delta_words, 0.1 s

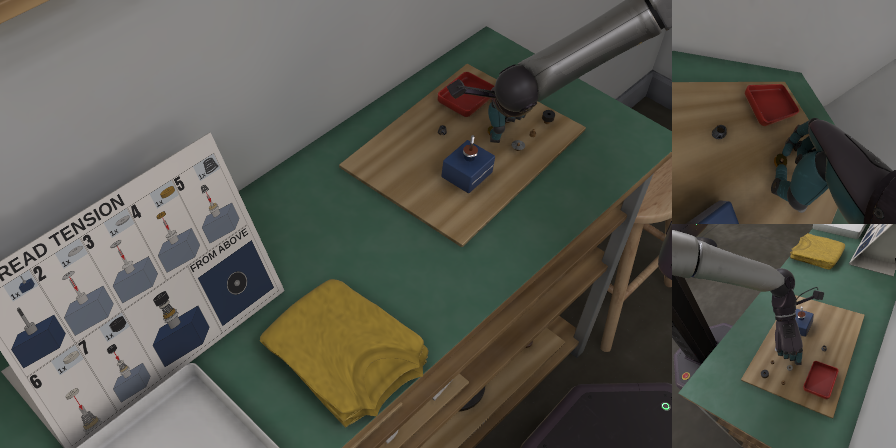R 303 1170 1229, 0 100 0, 16 0 99, 7, tips 18 31 107, 19 60 109, 7 45 63, -10 42 56, -22 41 51. Base. Camera 1186, 0 76 65, 100 0 0

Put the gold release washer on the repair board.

R right 0 close 7t500503498i500496498m500500500r500500500l500501500 B500500500
